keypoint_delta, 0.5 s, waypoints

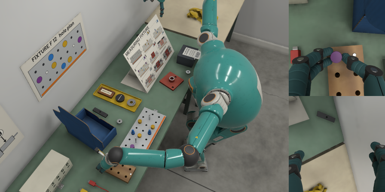R 55 1015 1530, -29 91 28, -68 -41 61, 126, tips 0 -75 146, 12 74 147, -12 74 147. L -208 1227 527, -36 90 24, 56 0 83, 16, tips 0 17 146, 12 -16 147, -12 -16 147. Base. Camera 1272, -1 79 61, 100 1 0

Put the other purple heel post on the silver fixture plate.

L500488500491501487509501513t500491496i500507497m500506498 B500500500
